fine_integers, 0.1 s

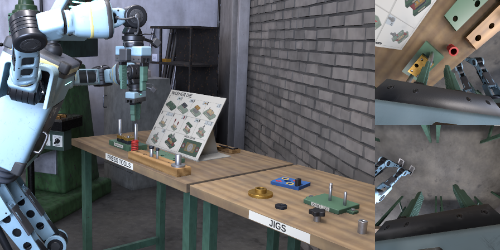R 429 -454 369, 0 -1 -100, 73 -68 1, 74. L 418 277 157, 0 0 -100, -47 -88 0, 34. Base. Camera 477 -2015 514, 8 98 -17, 100 -7 2
42870,-45441,36922,28747,12474,-41,7394,41804,27736,15659,-30489,7536,39,3355,0,0,0

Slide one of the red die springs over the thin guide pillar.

42891,-45467,36855,28753,12478,-46,7394,41619,23840,13459,-30493,7540,106,4931,-7,1,1
